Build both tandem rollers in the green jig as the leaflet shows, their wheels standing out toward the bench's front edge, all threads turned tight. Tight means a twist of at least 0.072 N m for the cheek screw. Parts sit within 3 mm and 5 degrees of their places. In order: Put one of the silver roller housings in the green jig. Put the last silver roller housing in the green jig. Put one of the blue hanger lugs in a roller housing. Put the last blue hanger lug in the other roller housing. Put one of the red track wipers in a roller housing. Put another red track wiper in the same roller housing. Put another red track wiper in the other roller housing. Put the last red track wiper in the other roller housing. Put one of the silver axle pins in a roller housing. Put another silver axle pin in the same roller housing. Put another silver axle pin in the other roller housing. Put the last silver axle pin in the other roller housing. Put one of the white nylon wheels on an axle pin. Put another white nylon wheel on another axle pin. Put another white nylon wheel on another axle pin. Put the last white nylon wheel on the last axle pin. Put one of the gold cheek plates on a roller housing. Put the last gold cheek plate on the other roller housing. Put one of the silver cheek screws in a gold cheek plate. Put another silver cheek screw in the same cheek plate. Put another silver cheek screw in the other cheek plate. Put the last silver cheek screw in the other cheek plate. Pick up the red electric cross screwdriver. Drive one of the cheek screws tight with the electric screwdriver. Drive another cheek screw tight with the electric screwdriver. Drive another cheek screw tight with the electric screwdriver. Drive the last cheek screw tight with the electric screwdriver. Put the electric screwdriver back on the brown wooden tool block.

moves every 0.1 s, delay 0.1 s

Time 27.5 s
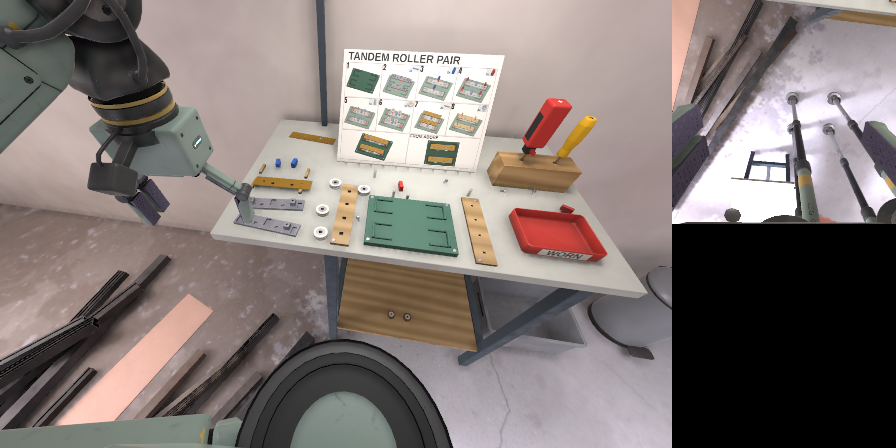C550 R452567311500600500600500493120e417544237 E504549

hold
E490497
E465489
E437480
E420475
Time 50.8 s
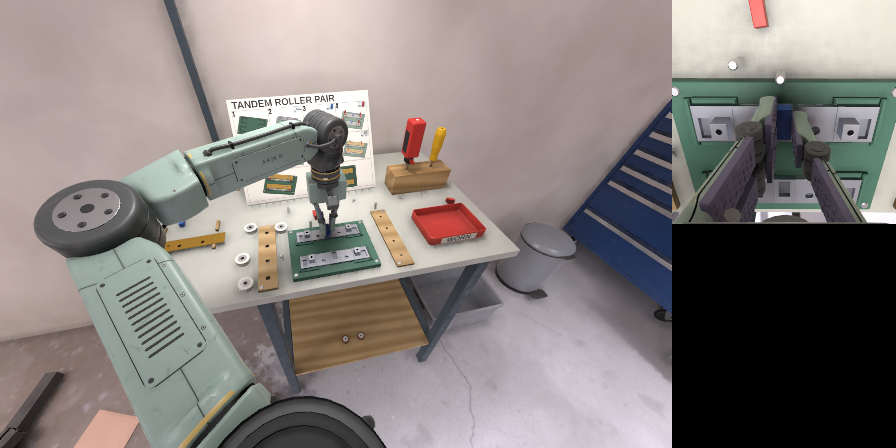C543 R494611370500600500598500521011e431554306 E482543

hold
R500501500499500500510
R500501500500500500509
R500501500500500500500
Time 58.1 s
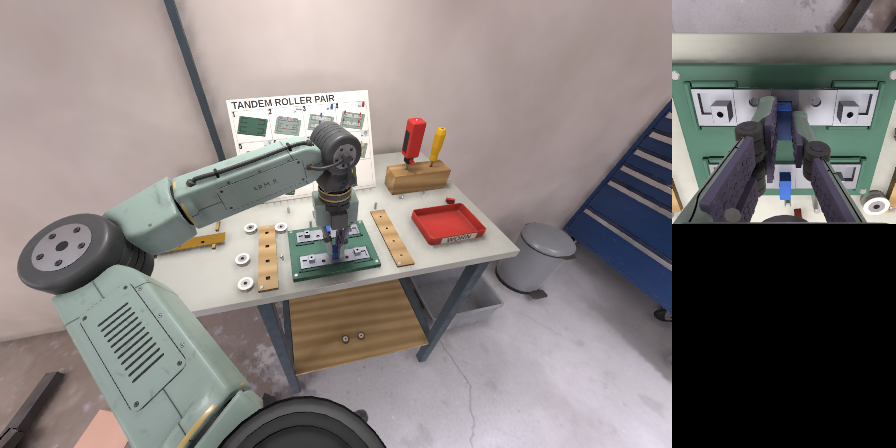C543 R499609349500600501402500480011e424562301 E482543

hold
hold
hold
R499501501499500500500
R498501501499500501500
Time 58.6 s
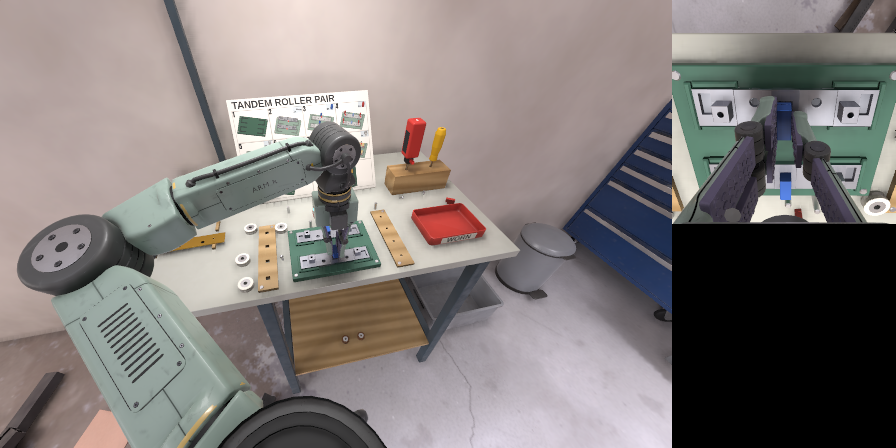C543 R499609349500600501402500480011e424563301 E482543

R499503501
R500505500
R500506500
R500505500
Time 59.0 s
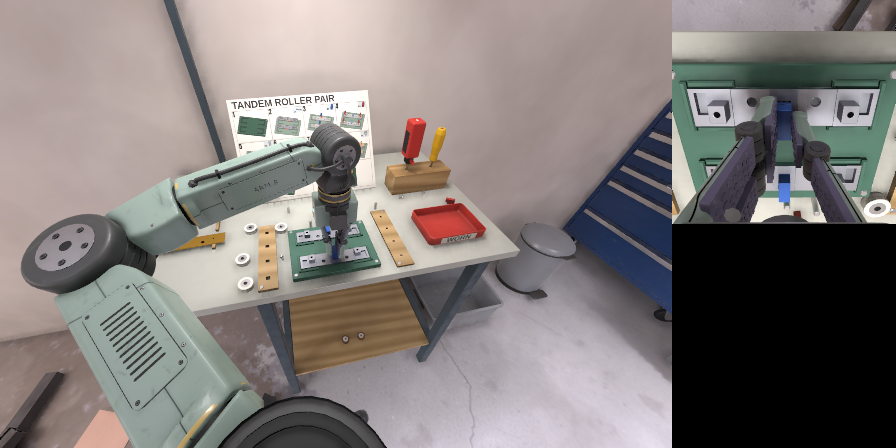C543 R499610350499600500402499480011e424563301 E482543

R500503500
hold
hold
R500501500500500500510
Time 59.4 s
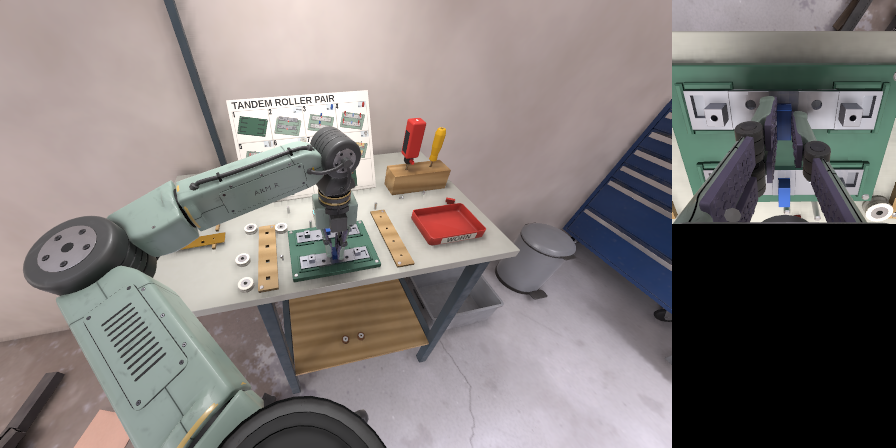C543 R499611350499600500402499480011e424564301 E482543

R500501500500500500509
R500501500
hold
R500494500
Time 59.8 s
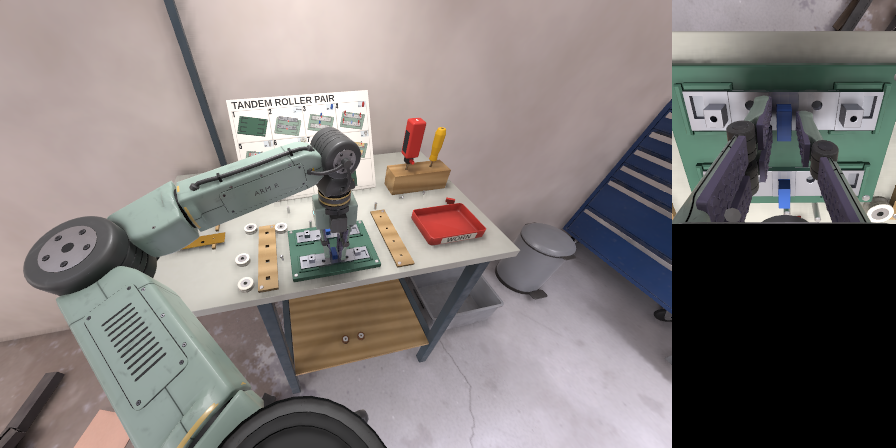C543 R499612350499600500402499480021e424564301 E482543

R500483500
R500474500e503485499
R500471500e504483499
R500477500e503487499
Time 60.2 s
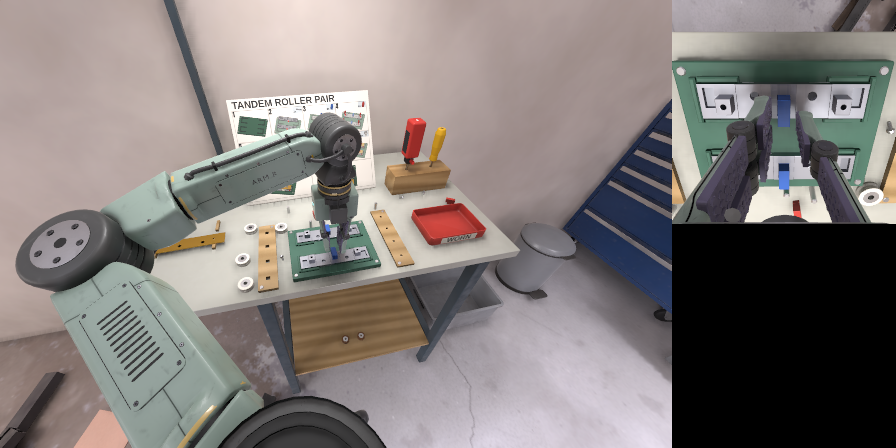C543 R498604350499600500402499480021e424561301 E482543

R500490500
hold
hold
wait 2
B501498500
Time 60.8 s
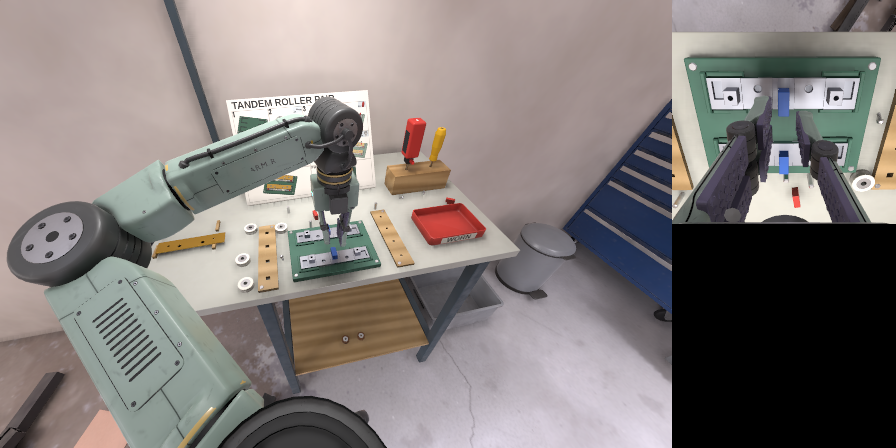C543 R499600350499600500402499480021e425557301 E482543

B503493499
B504488498
B506483497
B508479496
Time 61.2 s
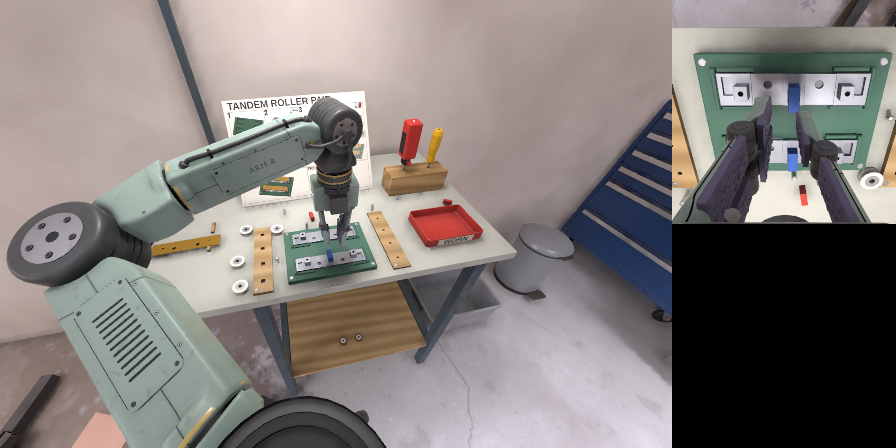C543 R499600350499600500402499480021e424557300 E482543

B510474495
B511470495
B512466494
B513464494
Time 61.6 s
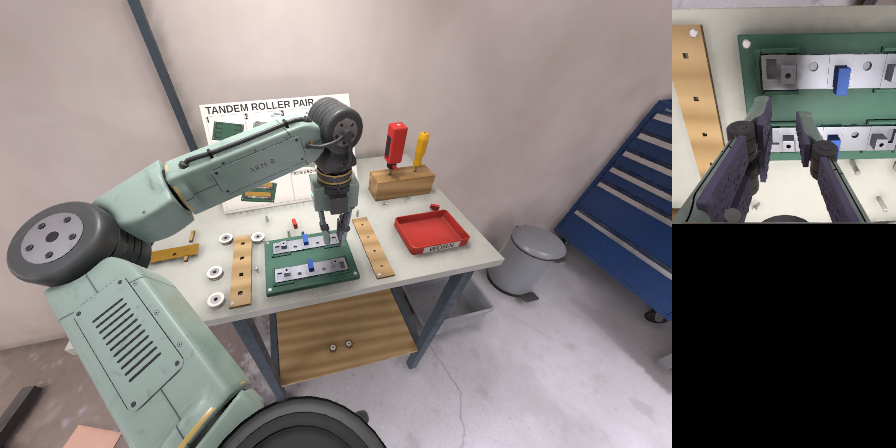C543 R498600350499600500402499480021e424558299 E482543

B514462493
B516459493
B516457492
B516456492
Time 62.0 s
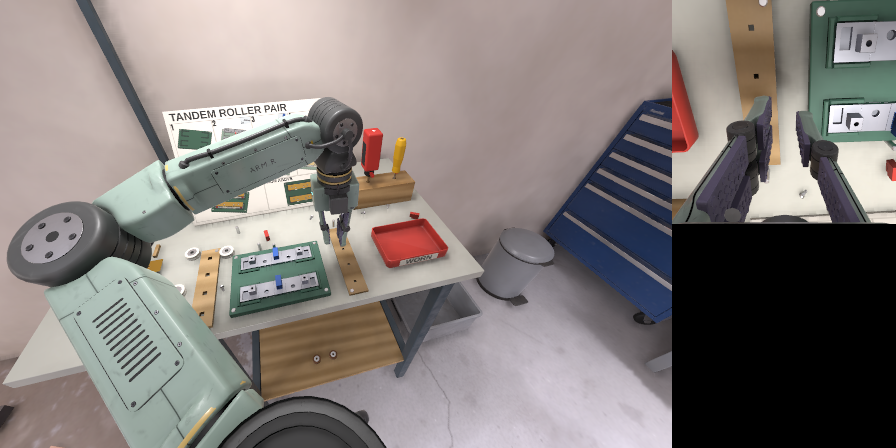C543 R499600350499600500402499480021e425557301 E482543

B516456492
B516455492
B516456493
B516457493
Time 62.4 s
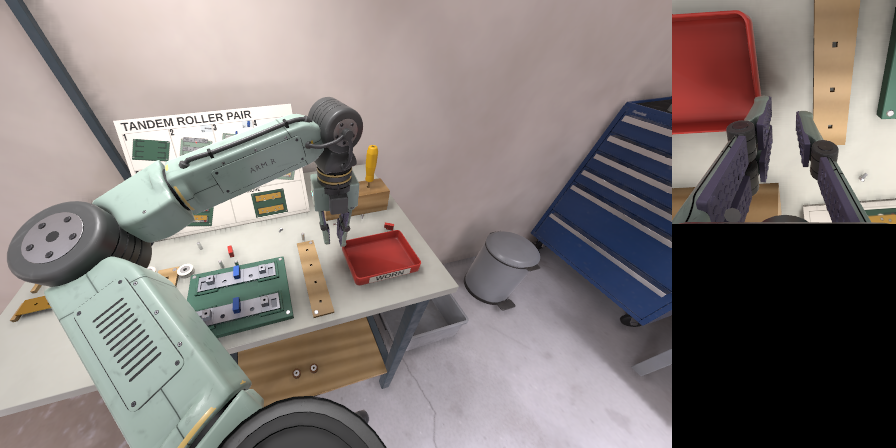C543 R498600349499600500402499480021e423557299 E482543

B515459493
B514461493
B513464493
B513467494
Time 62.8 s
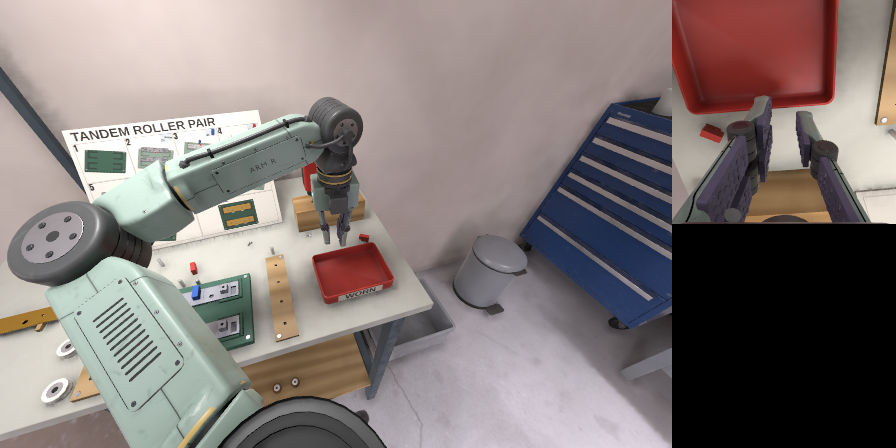C543 R499600350499600500402499480021e423557299 E482543

B511471495
B509475496
B507480496
B506484497
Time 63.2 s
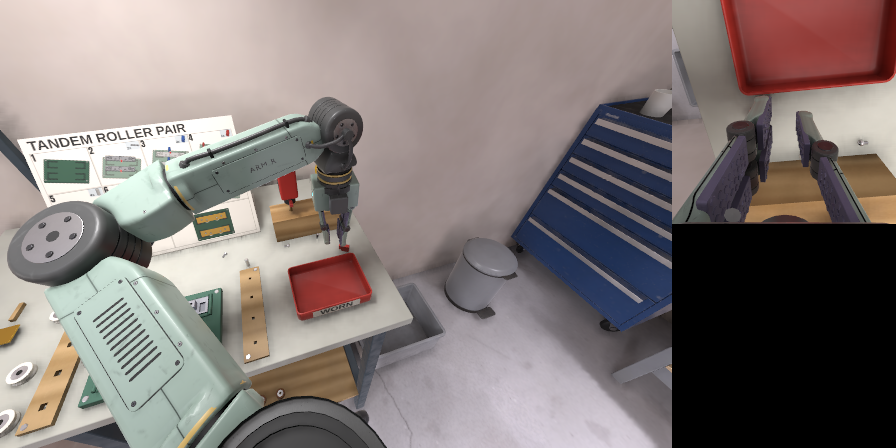C543 R498600350499600500402499480021e424557300 E482543

B504489498
B502494499
hold
hold
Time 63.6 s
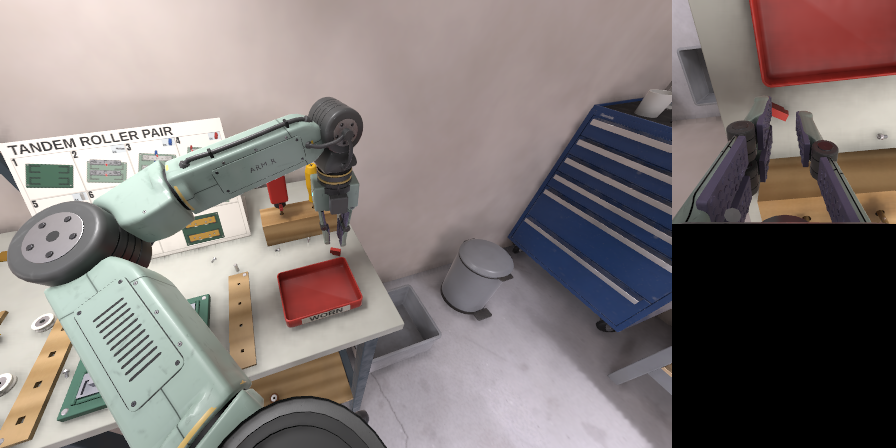C543 R498600350499600500402499480021e425557301 E482543

hold
hold
hold
R500502501500480500517
R501503503500460500500e501488496
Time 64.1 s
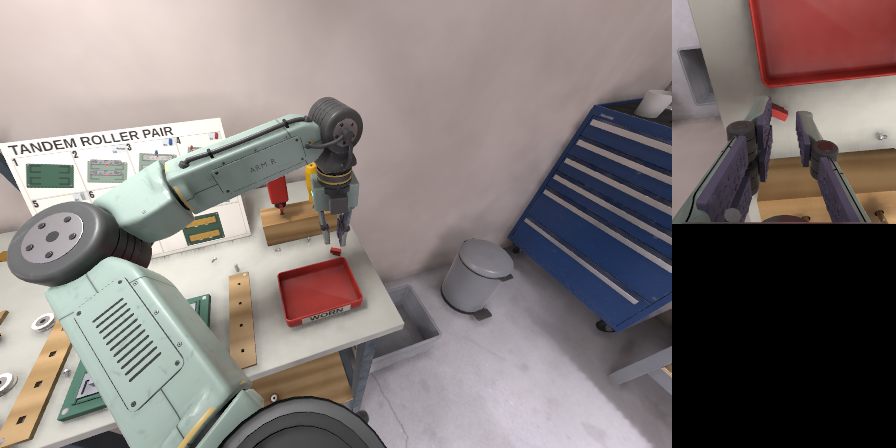C543 R499600350499600500403499477021e425557301 E482543

R501503504500450500500
R501503504501451500500e502484495
R501504503501451500500e502482494
R501503503501451500500e503482494
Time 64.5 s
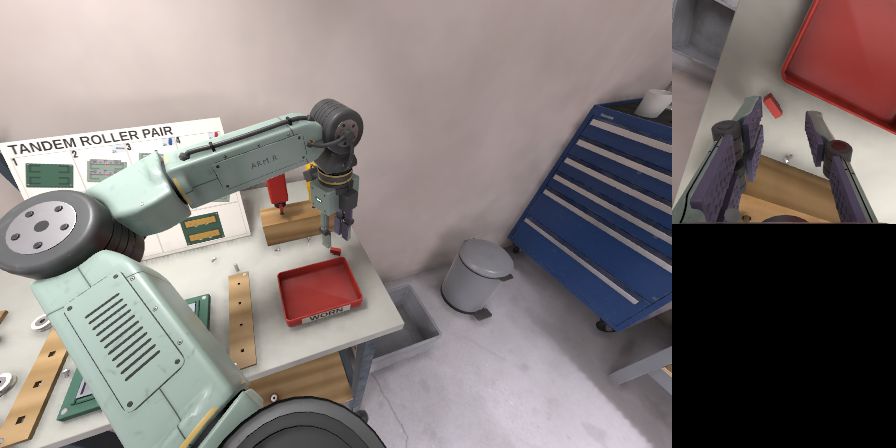C543 R499601351499600500434499425038e426552299 E482543

R501503503500451500500e502494499
R500504504500451499500e501502502
R501504504500451499500e501502502
R501504503501450500500e500505503
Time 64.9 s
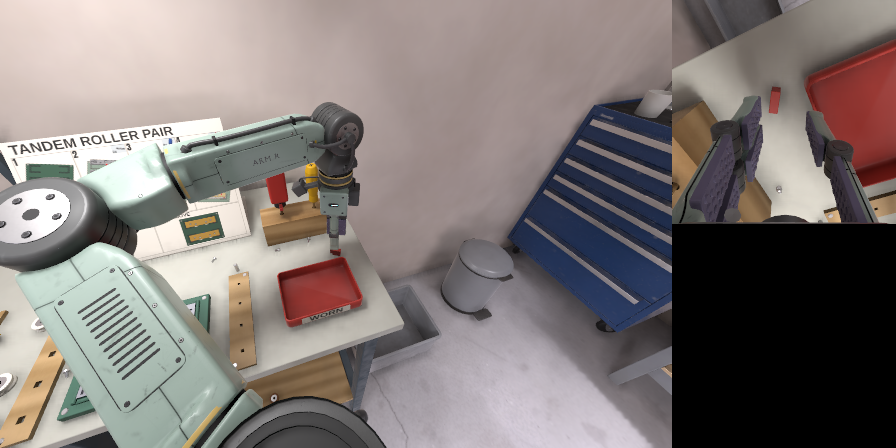C543 R499603352500600500499500400038e427548299 E482543

R501503503501451500500
R501504504500451500500e501502503
R501503504500451500500e501503503
R501504503500453500500e502498501
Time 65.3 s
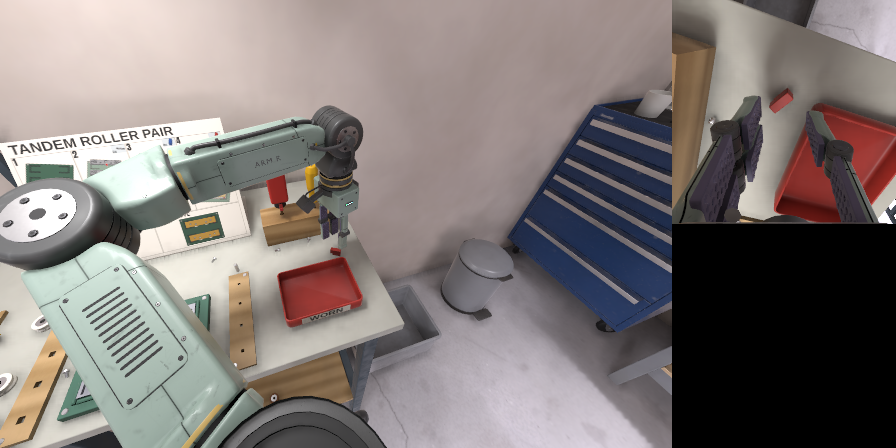C543 R500604354500600500566500425038e428549300 E482543

R501509502500461500500e501495499
R501512502500471500500e501495499
R500509501500485500500
hold
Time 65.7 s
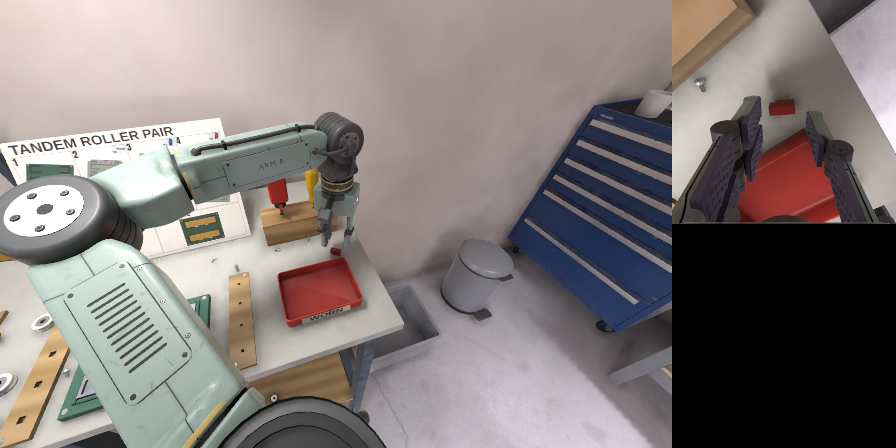C543 R500608355500600500596500472038e428548300 E482543

R500500500
hold
R500501500
R500507499500501499500
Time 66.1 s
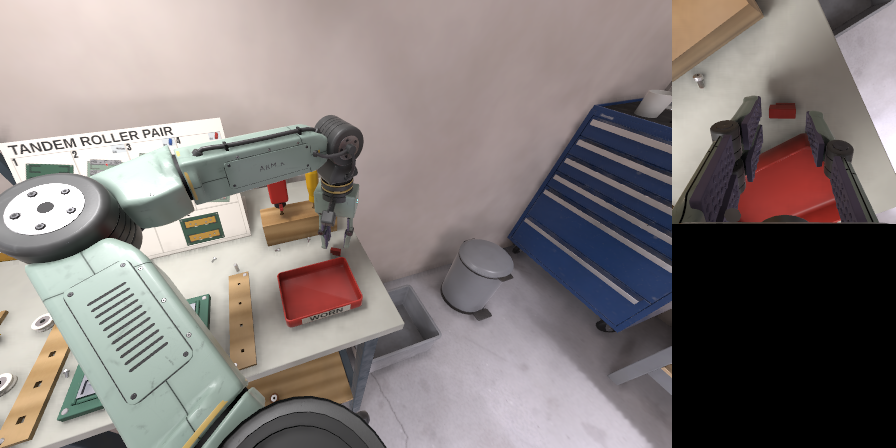C543 R500609355500600500597500476038e428548300 E482543

R499513498
R499516499
R499513500
R500508500
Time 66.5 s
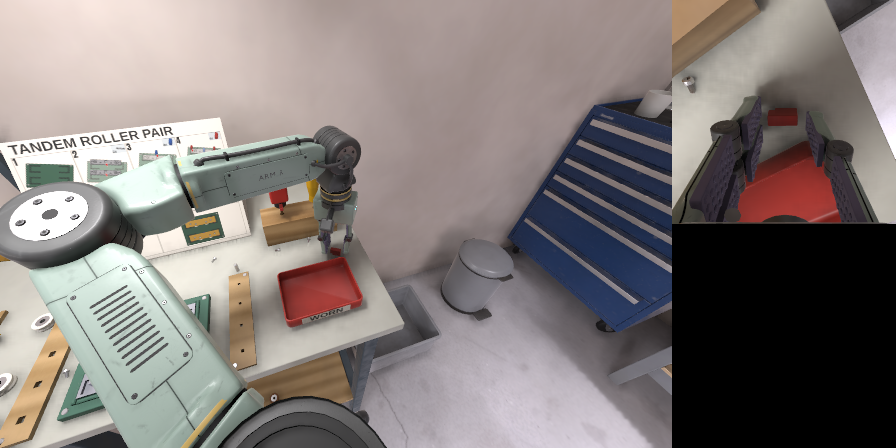C543 R500614355500600500597500476038e427551300 E482543

hold
hold
R500500500501500500479
hold
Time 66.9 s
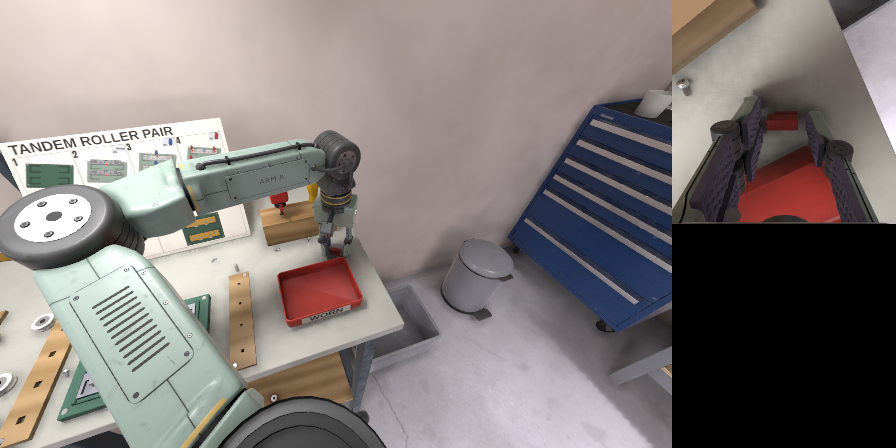C543 R500615355500600500597500476038e427552300 E482543

hold
hold
hold
hold
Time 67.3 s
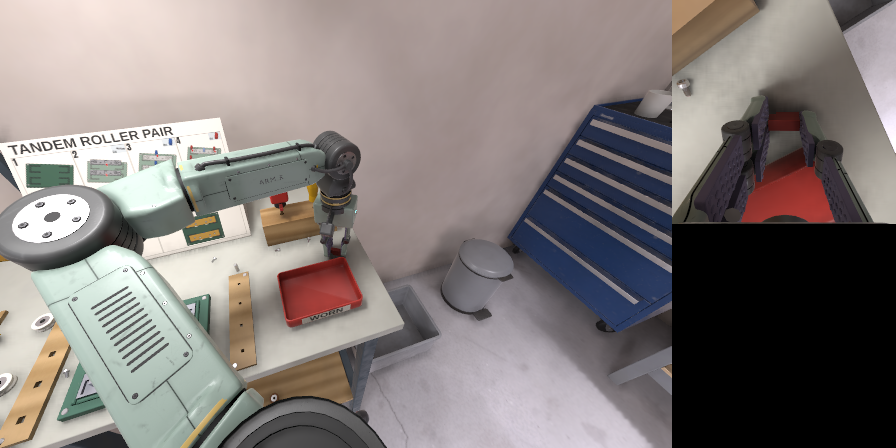C543 R500615355500600501597500476026e427552300 E482543

hold
hold
R498483499500499500500
R495468497500497500500e498493494
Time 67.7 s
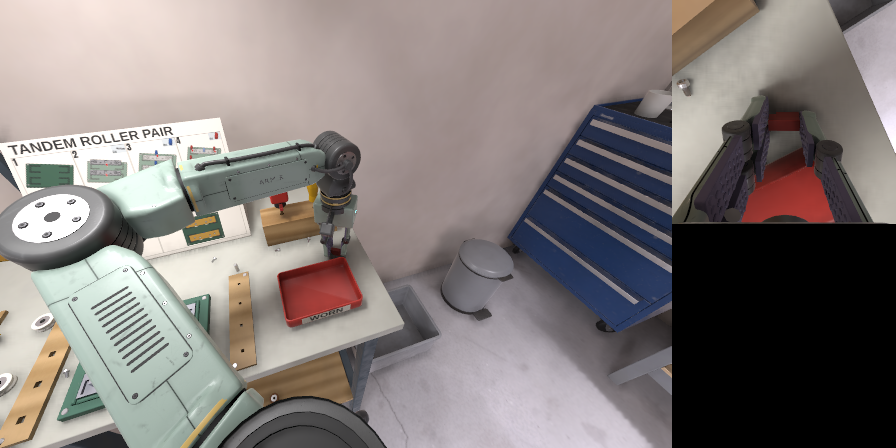C543 R500614354500600500597500476025e427552300 E482543

R486468493500492500500e492499489
R476478488499486500500
R464489482499480500500
R456495477499475500500
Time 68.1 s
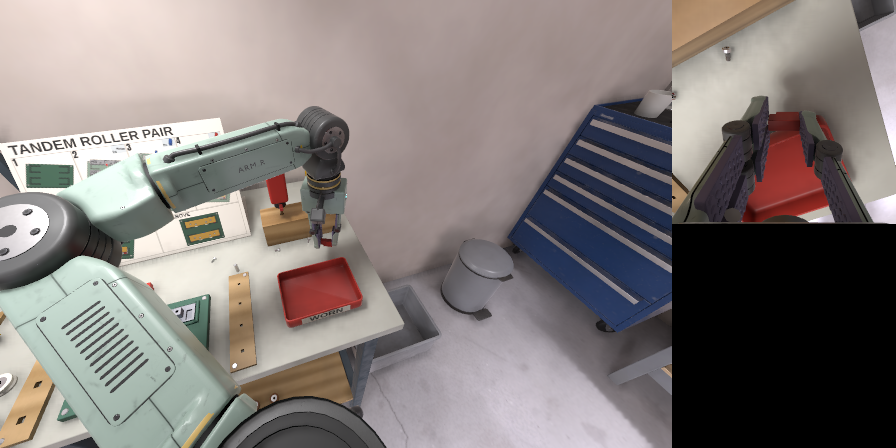C543 R492603351501600501600499491025e424550295 E482543

R452499475500473500500e477497451
R452501476499473500500e480497450
R452501475499473500500e484497449
R452500476499472500500e487498449
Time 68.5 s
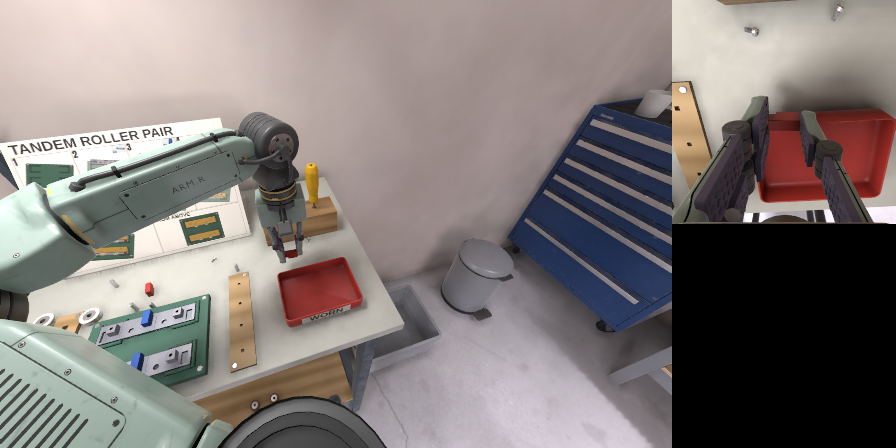C543 R472602341501600501596499529025e414549275 E482543

R451500475500472500500e491498449
R452500476499473500500e493500451
R452501475499473500500e497500453
R452501476499472501500e500499455
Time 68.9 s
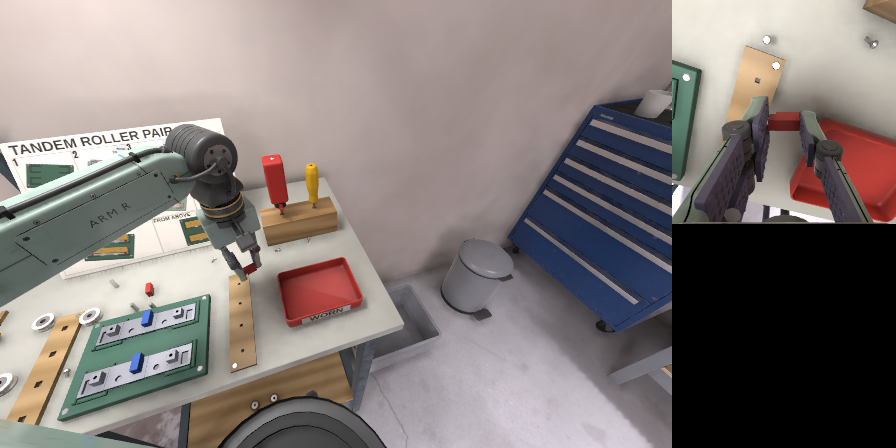C543 R452602330501600501576499565025e409549253 E482543

R451500475500472501500e503499456
R451500475500472500500e505499459
R452500476499473500500e506498463
R453500476499473501500
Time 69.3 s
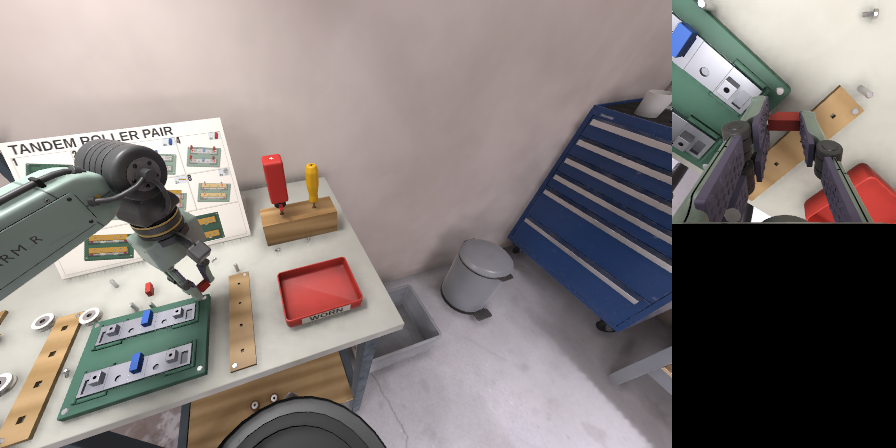C543 R431603320501600501543499590025e410549233 E482543

R453500476500473501500
R451501475500472500500e508500472
R451501475499472500500e508498477
R454501477499474501500e508496482
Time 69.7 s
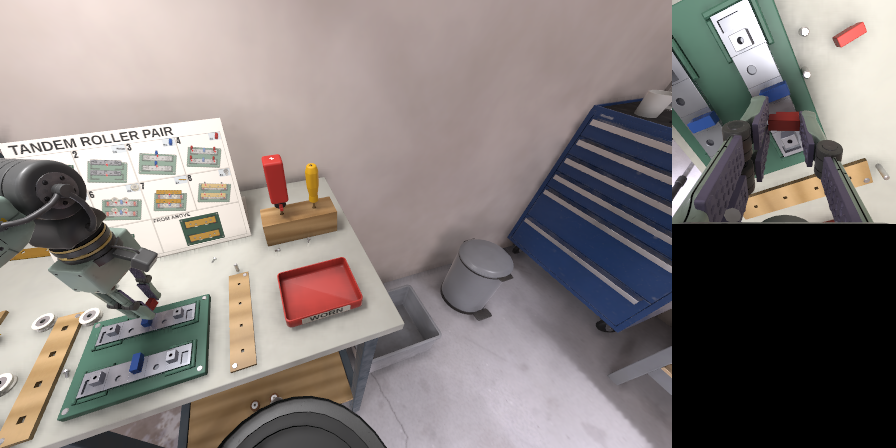C543 R410603309501600501504499600025e413549220 E482543

R459502480500477501500
R467504484500481501500
R479508489500488501500
R490510495500494500500
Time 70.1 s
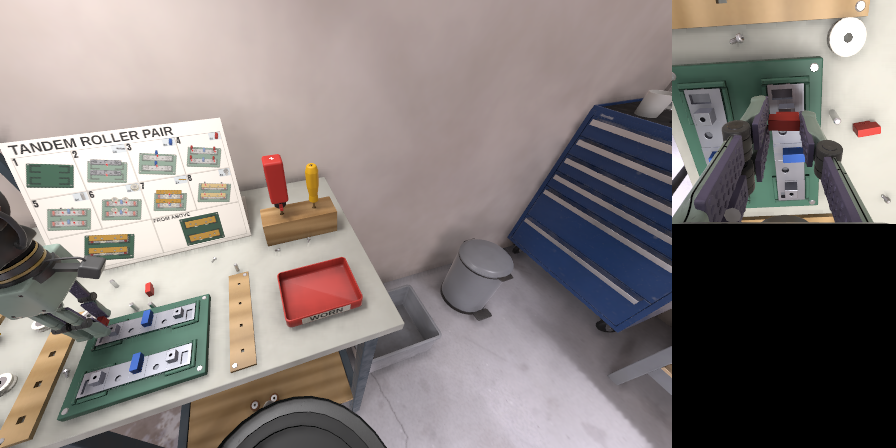C543 R394604302501600500473500596025e415549214 E482543

R497512498
R499512500
R500508500
hold
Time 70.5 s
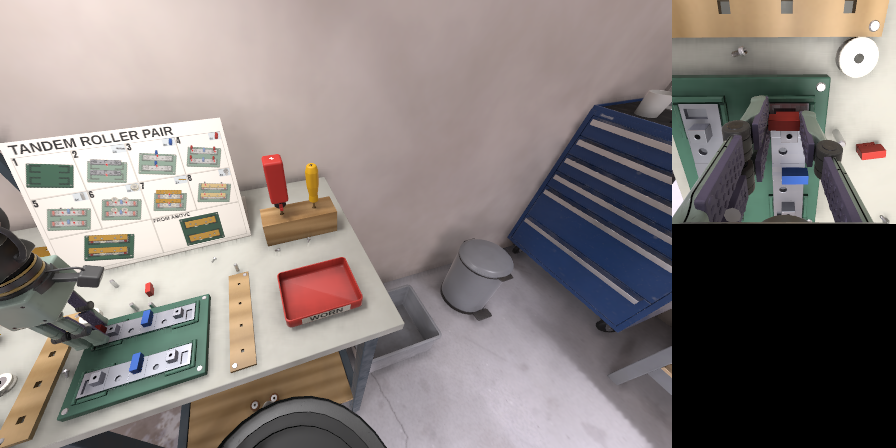C543 R393609301501600501470500595025e414552213 E482543

hold
hold
R500500500499499501500
R500501499499498501500
R501503499
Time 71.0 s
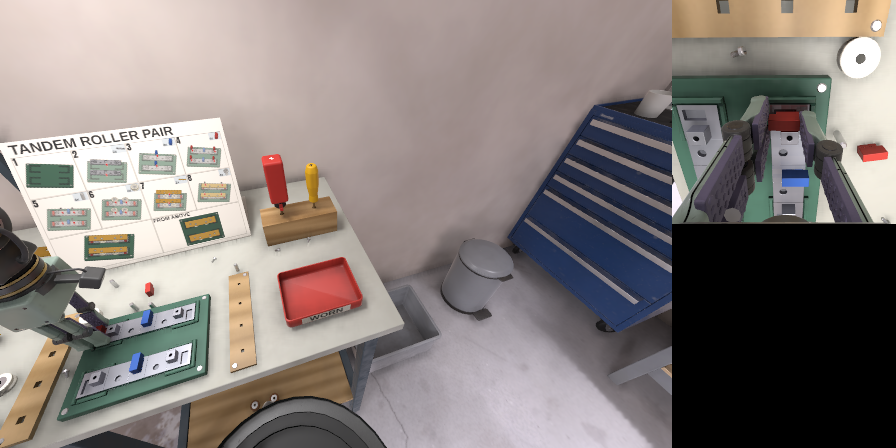C543 R393609301500600500469500595025e414552213 E482543

R500504499
R500505499
R500505500e501498499
Re501497500
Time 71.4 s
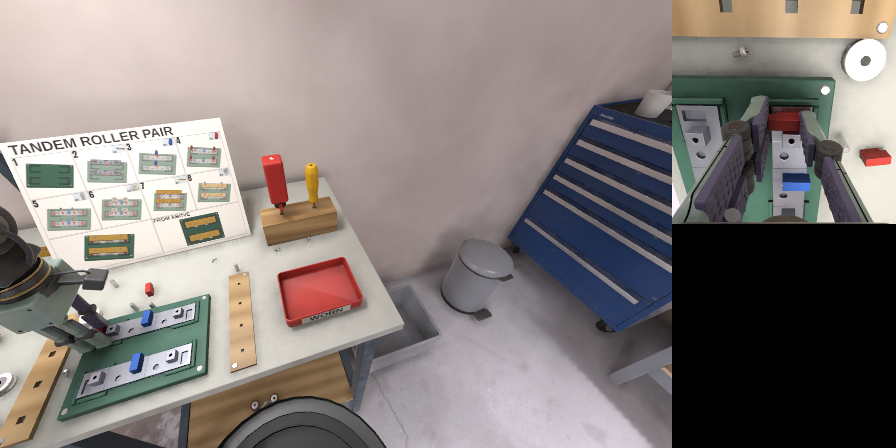C543 R393611300500600500468500595025e414552213 E482543

hold
hold
R500501500500500500510
R500501500500500500507
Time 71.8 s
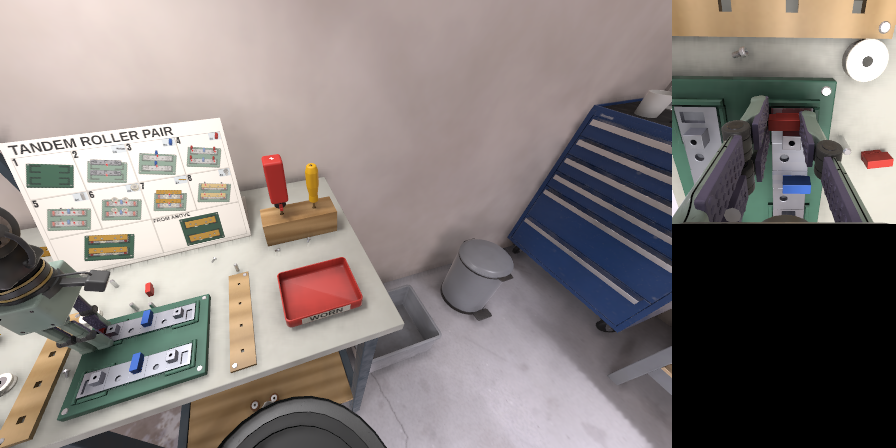C543 R393611300500600500468500595026e415551213 E482543

hold
hold
R500493500
R500480500
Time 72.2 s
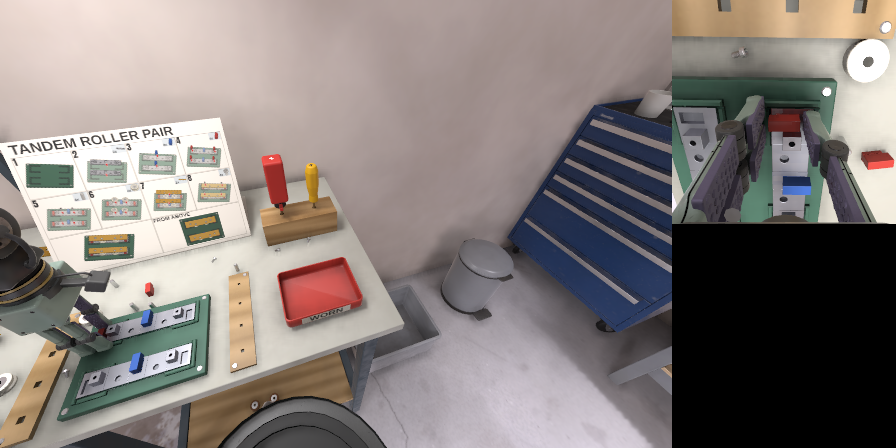C543 R393611300500600500468500595033e415552213 E482543

R504473503500501500500
R511476507500504500500
R522483512500507500505
R534491518500511500500e499491512
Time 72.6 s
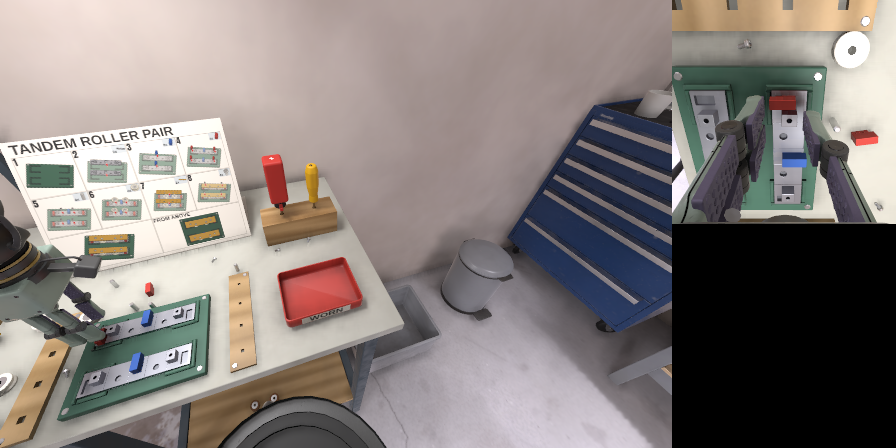C543 R395602302500600500471500596033e415548214 E482543

R542497523500513500500e496494517
R547499527500515500500e488509524
R549500528500515500500e486513528
R548501527500515500500e490505531
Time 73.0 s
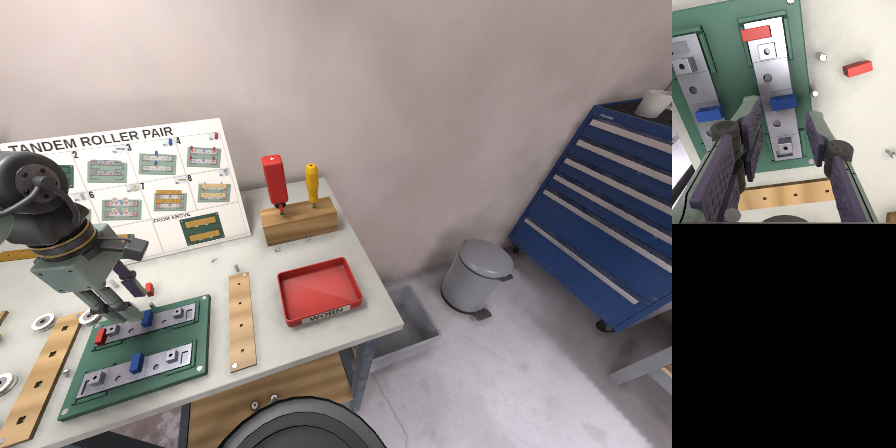C543 R412600311499600500489500599038e413547221 E482543

R550500527500516499500e494497534
R549500527500516499500e496494537
R549500527500515499500
R549501527500515499500
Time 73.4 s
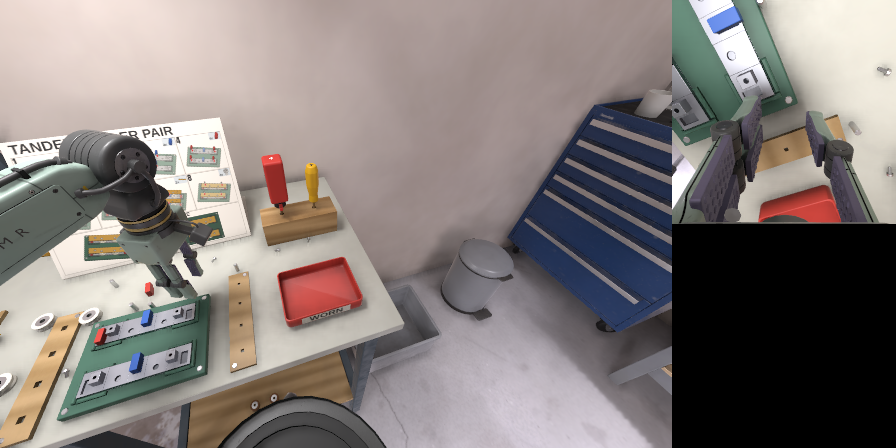C543 R432600322499600500511500599038e410547235 E482543

R549500527500515500500
R548500527500516500500e501504550
R548500527500516499500e502510552
R548501527501515499500e506509552
